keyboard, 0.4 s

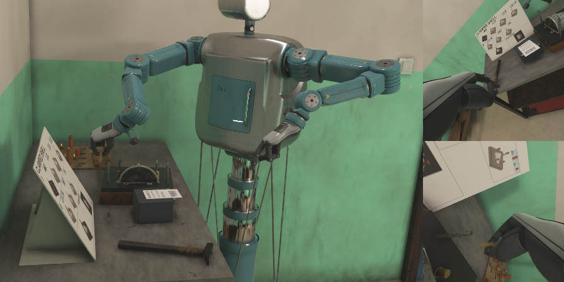R -352 549 1806, -14 86 48, -99 -9 -13, 0, tips 15 37 124, 16 58 125, 7 45 63. L 211 483 1555, 0 100 0, 83 0 55, 0, tips 33 -78 95, 29 -110 121, 5 -40 64. Base. Camera 1535, 2 26 97, 100 -6 0

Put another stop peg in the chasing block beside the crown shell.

R> d77 r18 s47 k2 q3 l4
